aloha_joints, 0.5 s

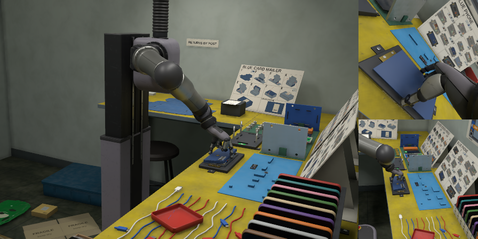R joints 88 48 51 134 19 71 -70, 373 -82 32, -1 0 -100, 100 1 -1, 50, tips 13 -4 105, 13 82 106, 5 37 54, -8 34 50. Torso joints 808. Base. Camera 831 -1435 515, -42 88 -24, 90 44 4
[1.530, 0.830, 0.889, 2.339, 0.332, 1.244, -1.221, 0.62, 0.013, -0.004, 0.105, 0.013, 0.082, 0.106, 0.005, 0.037, 0.054, -0.008, 0.034, 0.050, 0.808, 0.000, 0.000, 0.000]

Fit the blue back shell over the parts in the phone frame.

[1.563, 0.838, 0.898, 2.338, 0.371, 1.230, -1.244, 0.23, 0.013, 0.012, 0.107, 0.013, 0.066, 0.107, 0.005, 0.038, 0.053, -0.008, 0.035, 0.048, 0.808, 0.000, 0.000, 0.000]
